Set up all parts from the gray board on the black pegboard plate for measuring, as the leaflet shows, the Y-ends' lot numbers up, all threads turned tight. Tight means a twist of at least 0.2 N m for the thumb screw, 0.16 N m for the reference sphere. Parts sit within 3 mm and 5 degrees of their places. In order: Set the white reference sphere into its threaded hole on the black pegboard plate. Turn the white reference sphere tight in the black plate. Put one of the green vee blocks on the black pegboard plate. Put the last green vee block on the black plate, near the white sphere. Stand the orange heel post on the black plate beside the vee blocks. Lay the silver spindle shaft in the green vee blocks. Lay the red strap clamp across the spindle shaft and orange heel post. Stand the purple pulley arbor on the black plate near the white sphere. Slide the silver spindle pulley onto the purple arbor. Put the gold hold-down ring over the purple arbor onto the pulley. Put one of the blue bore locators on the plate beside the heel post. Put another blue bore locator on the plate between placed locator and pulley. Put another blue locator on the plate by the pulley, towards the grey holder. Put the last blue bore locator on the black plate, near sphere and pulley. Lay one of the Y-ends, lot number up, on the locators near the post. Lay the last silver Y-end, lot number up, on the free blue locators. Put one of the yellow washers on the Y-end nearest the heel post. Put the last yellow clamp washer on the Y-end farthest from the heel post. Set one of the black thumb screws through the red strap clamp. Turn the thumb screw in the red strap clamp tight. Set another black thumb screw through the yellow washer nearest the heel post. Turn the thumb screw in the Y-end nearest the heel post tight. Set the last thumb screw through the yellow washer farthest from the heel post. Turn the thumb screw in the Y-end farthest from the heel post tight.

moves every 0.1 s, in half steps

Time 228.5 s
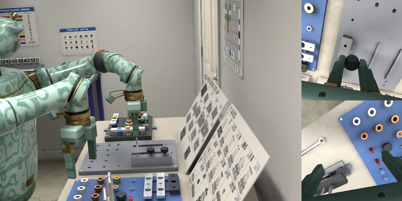C516 R442612487500600500532500595110e392563435 L476622575501600499495501600026e443565641

L495494605500466500500
L498498608502464501500
L497500610502464501500
L497500610502464501500
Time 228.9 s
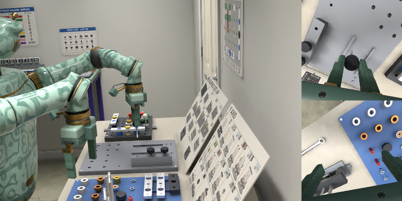C516 R442612487500600500532500595110e392563435 L476621598501600500470501595026e435564659

L497500610500464500500
L497500610500464500500
L498500608502464501500
L498498608502464501500
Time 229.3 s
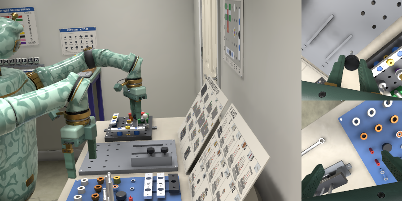C516 R442612487500600500532500595110e392563435 L475621621501600499445501584026e424566673

L498498608502464501500
L497500610500464500500
L497500610500464500500
L498498608503464499500
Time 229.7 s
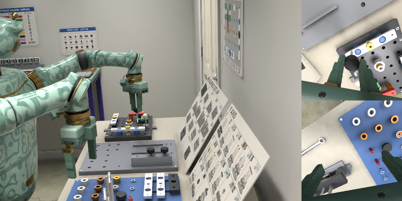C516 R442612487500600500532500595110e392563435 L475621645501600499425501566026e413570683

L498498608503464499500
L498500608502464501500
L498500608502464501500
L499498609503464499500
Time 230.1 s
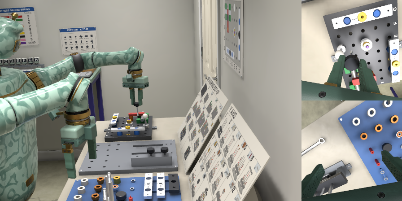C516 R442612487500600500532500595110e392563435 L475622668500600500410500544026e405573689

L499498609501464498500
L499500607500464500500
L497506598502464501500
L499518567503464499500
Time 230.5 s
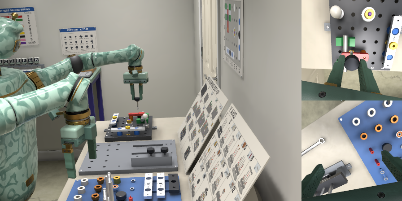C516 R442612487500600500532500595110e392563435 L474622688500600499402500522026e402575690

L500526535503466499500
L500518512503478499500
L501506503
hold
